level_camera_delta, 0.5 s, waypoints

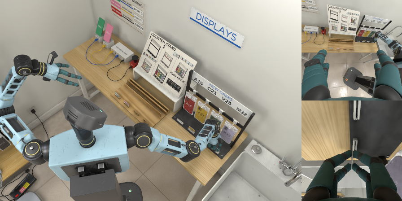R 437 1517 660, 27 92 -27, 71 0 71, 0, tips 19 -5 130, 19 8 130, -19 6 131, -19 -7 131. L -372 921 772, 66 67 34, 62 -23 -75, 112, tips 19 66 131, 19 -66 131, -19 -66 131, -19 66 131. Base. Camera 1587, 1 83 56, 100 -1 0

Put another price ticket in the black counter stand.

R506503506499496501500t500510495i500482490m500482489r500519489 L500500500 B500500500
